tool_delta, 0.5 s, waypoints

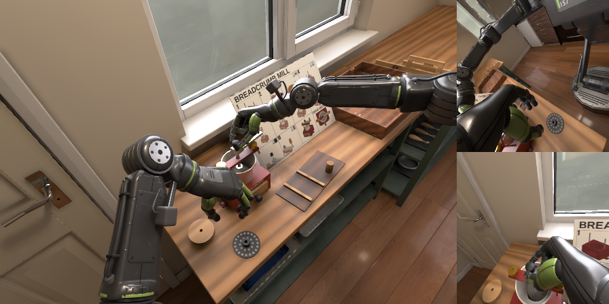R -37 460 522, -55 70 -45, -63 0 78, 7, tips 16 31 124, 15 63 125, 7 44 67, -10 41 60, -21 41 55. L -61 456 287, 0 100 1, -98 0 -20, 39, tips 14 -20 125, 24 -73 126, 6 -74 125, -10 -40 66, -21 -39 59. Base. Camera 682, -9 69 72, 99 13 0

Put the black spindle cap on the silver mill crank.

R495500505500500500493t500504499i501495499m500500500r500501499l500500500 L500500500500500500501t500500500i500500500m500499500r500500500l500500499 B500500500
